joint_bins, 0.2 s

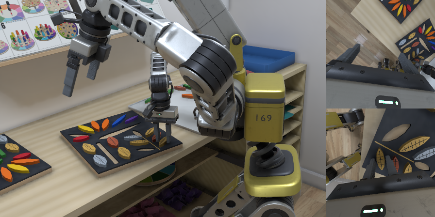R joints 98 28 -99 132 -88 82 18, 274 -64 41, 0 -1 -100, 100 -8 0, 29. L joints 7 131 30 100 -49 89 -156, 365 319 386, 40 -2 -91, -5 -100 0, 110. Torso joints 281. Base. Camera -46 1120 668, 24 -89 -38, -97 -23 -7

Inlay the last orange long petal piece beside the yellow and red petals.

133 135 135 127 138 132 123 69 128 128 128 128 128 128 128 255 128 128 128 128
